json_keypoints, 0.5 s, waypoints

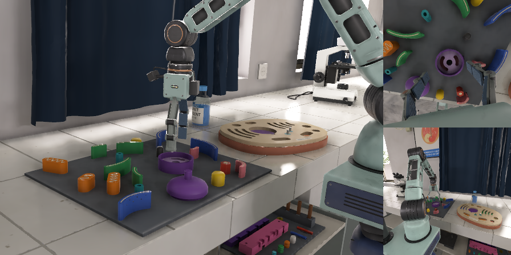R 499 191 91, -1 0 -100, 48 -88 0, 110. Base. Camera -204 952 400, 63 -73 -25, -75 -66 5
{"arm": {"points": [500.0, 190.7, 210.6, 467.8, 247.6, 90.8, 530.3, 133.6, 90.4]}, "base": [0.0, 0.0, 0.000]}

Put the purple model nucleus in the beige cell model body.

{"arm": {"points": [507.2, 184.9, 185.2, 475.5, 241.3, 65.1, 540.0, 128.4, 65.4]}, "base": [-0.2, 0.1, 0.000]}
